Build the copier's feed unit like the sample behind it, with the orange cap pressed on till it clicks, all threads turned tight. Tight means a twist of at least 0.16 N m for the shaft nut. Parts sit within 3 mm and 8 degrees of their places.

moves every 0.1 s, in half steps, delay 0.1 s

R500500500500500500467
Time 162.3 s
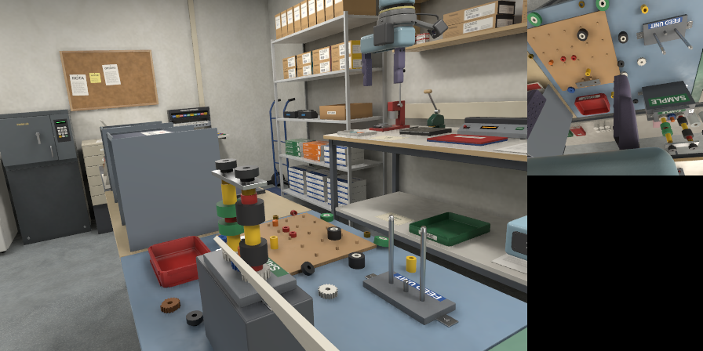C512 R563498424501600500545500410072e644435422

R488510503501492498500
R469528509505482494500
R444548516507468490500
R425564522509458487500
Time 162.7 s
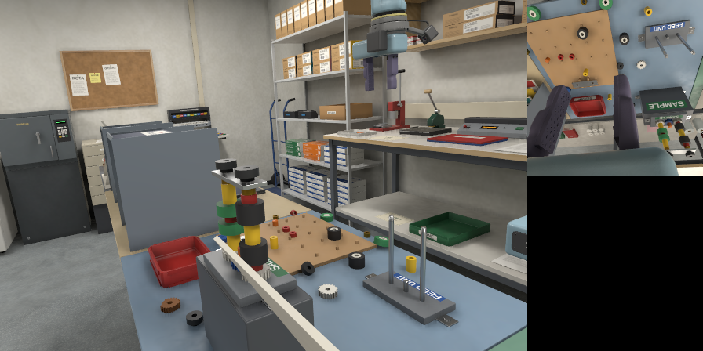C512 R557503426505600503556500417039e635438421

R415574524513452486500
R414576525515448487500
R412574526516448489500
R410574528516448491500
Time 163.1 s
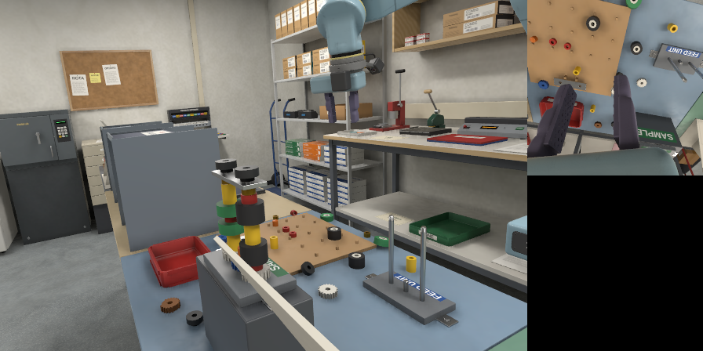C512 R541517430511598514580500440039e617446420

R412576527517448493500
R412576526519448494500
R408576527520448496500
R408574527520448498500
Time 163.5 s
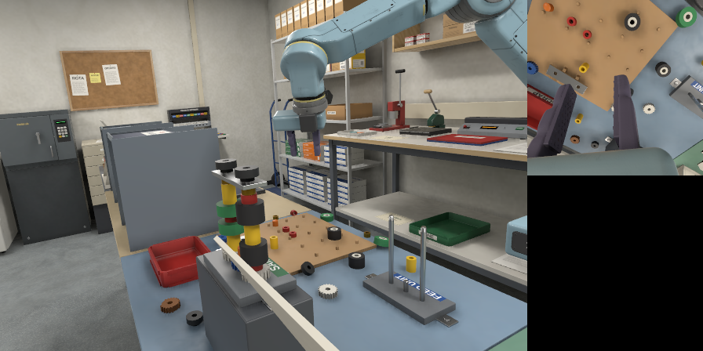C512 R522534436508595531597500474039e598460419

R408574529521448500500
R408574527519448501500
R407574525520448503500
R406574527521448507500
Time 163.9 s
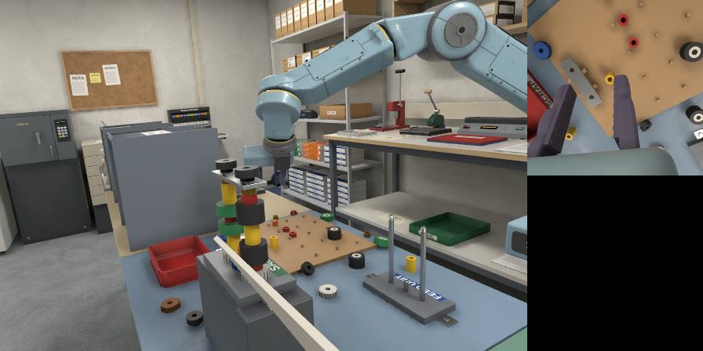C512 R502550442495589545599499513039e584477419

R406574527519448509500
R408572527517450510500
R419562521515456510500
R435548514511464509500
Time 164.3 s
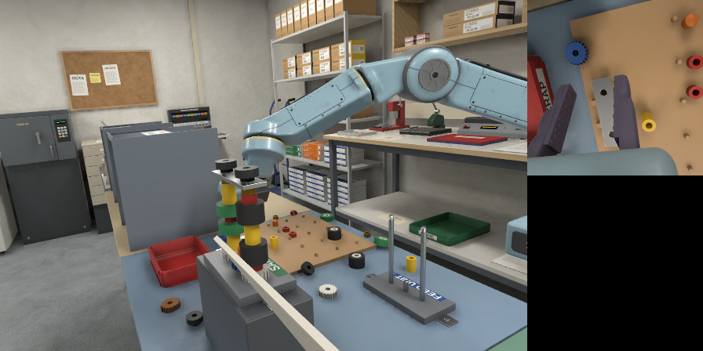C512 R483566448473582551588499548039e574495421

R461526509506478507500
R483508505
hold
hold
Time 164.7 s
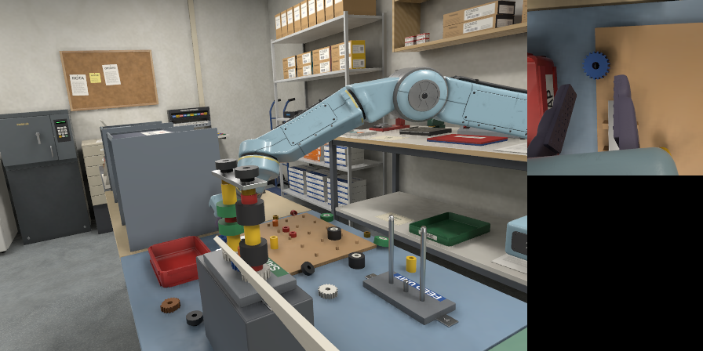C512 R476571450464579550581500559039e571503423

R498502501500498500500
R486514510500492500500
R475530520500488500500
R475540522500488500500
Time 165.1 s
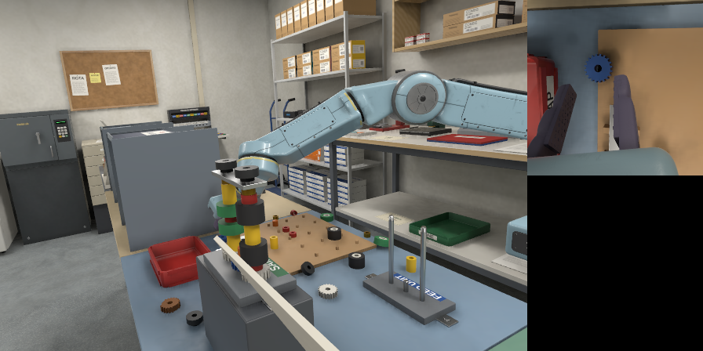C512 R474573451462579548578500562039e571505424

R482540516500490500500
R490532507
R497524503
R500512500
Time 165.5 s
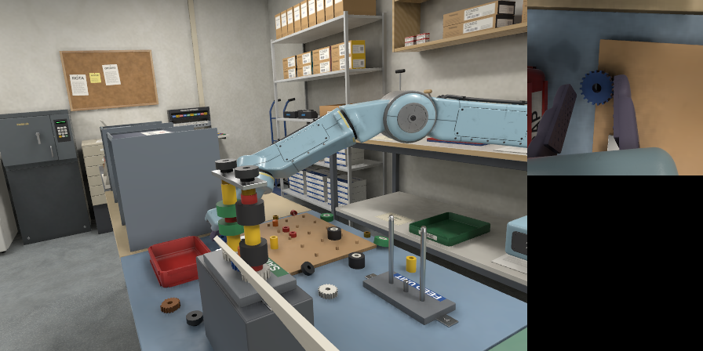C512 R470581454460579546575499566039e568514428

R500504500
hold
hold
R500498500500500500461
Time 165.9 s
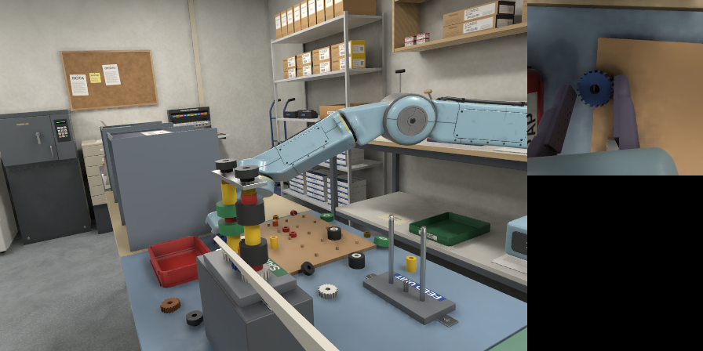C512 R470582454460579546575499566039e568515428

hold
hold
hold
hold
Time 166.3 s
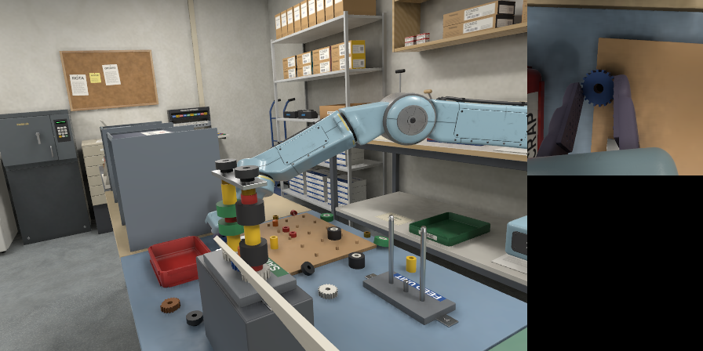C512 R470582454460579546575499566030e568515428

hold
hold
hold
R503478497500502500500
R509458489500506500500
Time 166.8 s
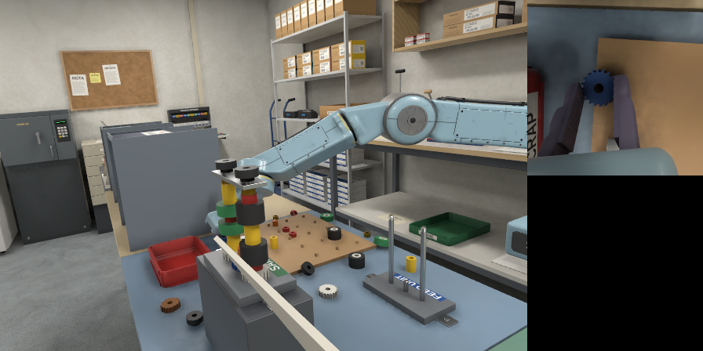C512 R470582454460579546575499566029e568515428

R534458465500522500500
R558478442500538500500
R573488423500548500500
R584490417500554500500
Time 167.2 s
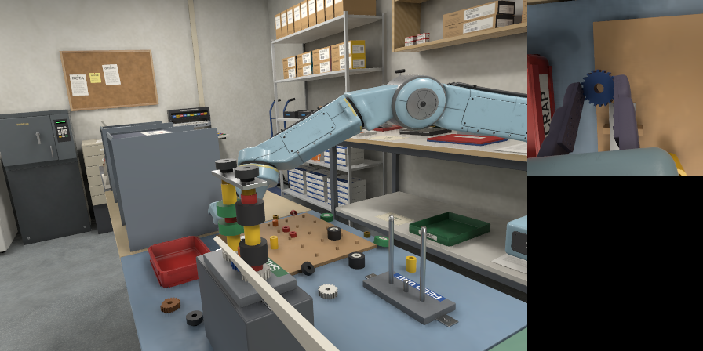C512 R477575447467579551584500554029e570506420

R586490415499556498500
R585490413501556498500
R585490411502558499500
R587490410500558500500
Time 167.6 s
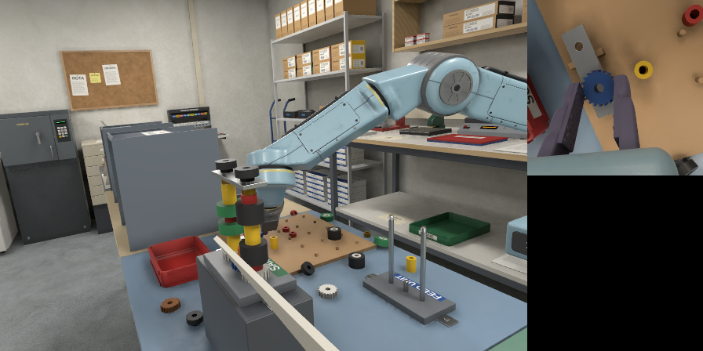C512 R495572430489579560599500517029e575499404

R587490410499558498500
R587490410499558498500
R586490409502558499500
R588490408502560499500
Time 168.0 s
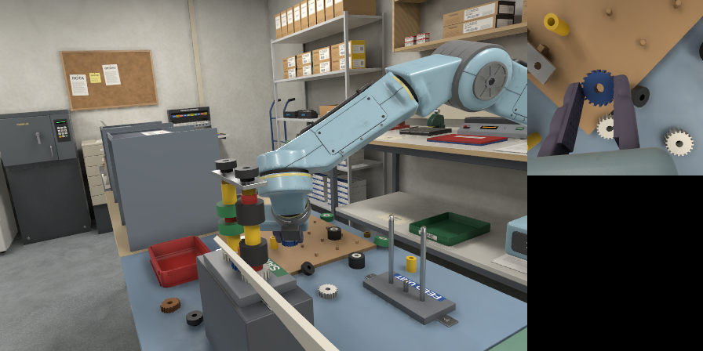C512 R515570408518579559595501470029e581496389

R585492407499560498500
R584496409499560498500
R583504412499558498500
R577516415500558500500
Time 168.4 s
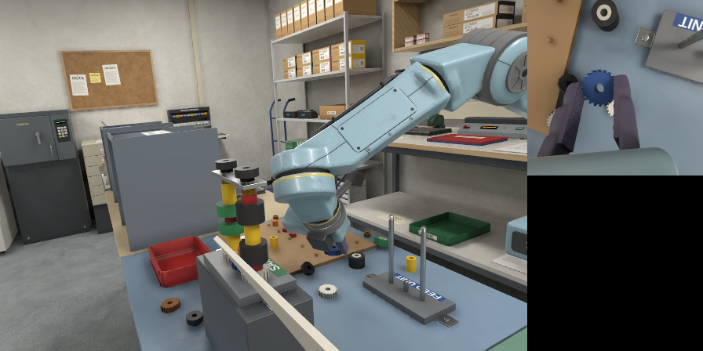C512 R533568389541578546574501432029e585494381

R568528426500554500500
R554532441499544498500
R531522464498526499500
hold
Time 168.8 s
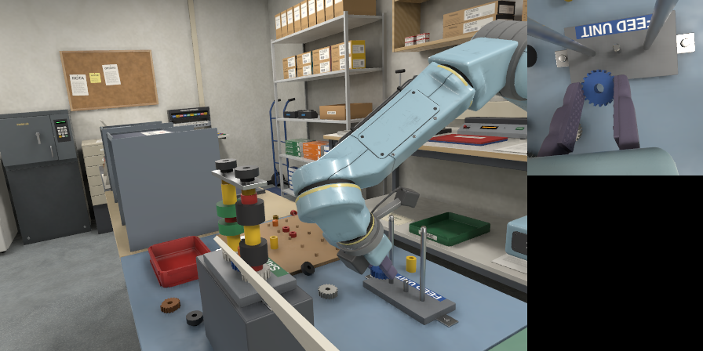C512 R545573376554578531548502412029e587493378

R501502498500502500500
R500502500
hold
R510500505
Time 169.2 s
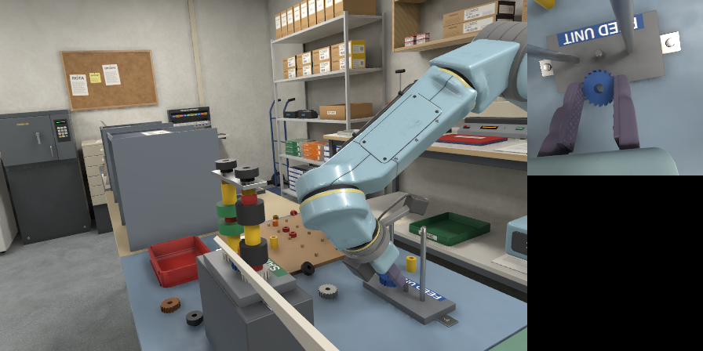C512 R547574374555578528545501411029e587494378

R519500509
R522500510
R522502510
R521502508
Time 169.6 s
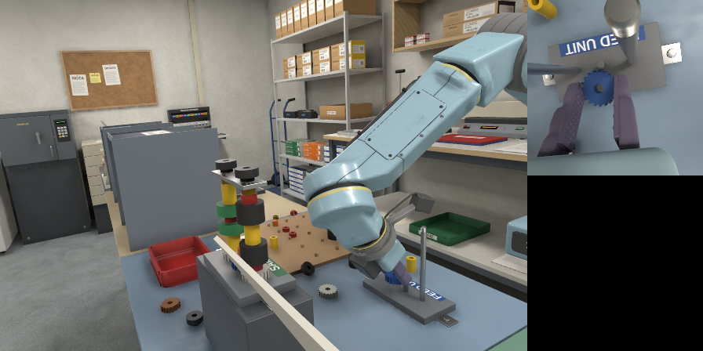C512 R550574375555578528545501411029e588490378

R521502508
R514508506
R507512504
R502514501
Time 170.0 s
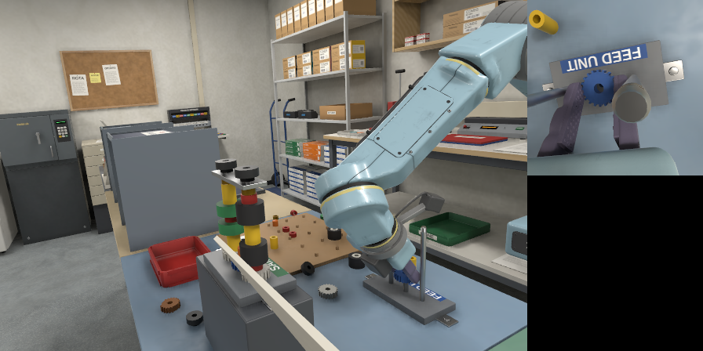C512 R554575377555578529545501411029e590487378

R500516500
R500516500
R500516500
R500510500
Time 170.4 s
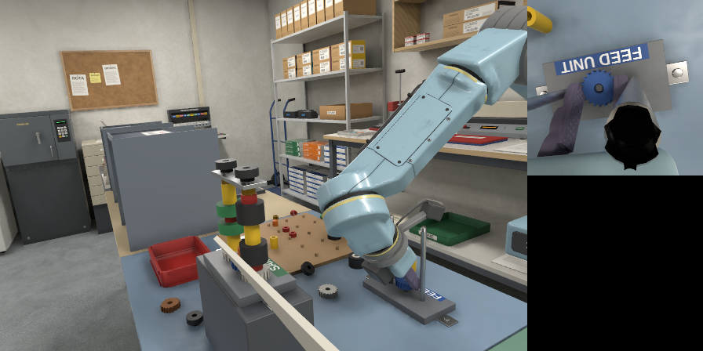C512 R554579377555578529545501411029e589490377

hold
hold
R500500500500500500510
hold
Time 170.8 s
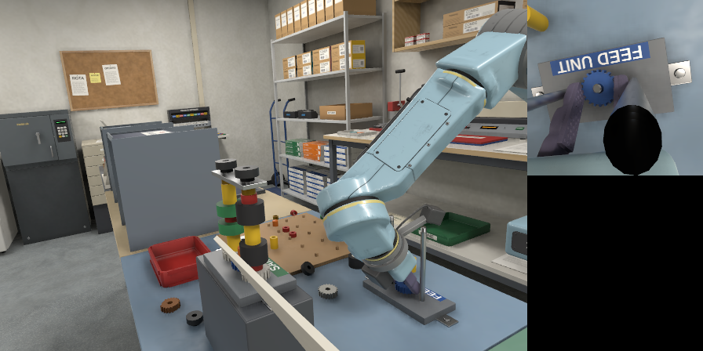C512 R554580377555578529545501411030e589490377

hold
hold
R499500502501500502496
hold
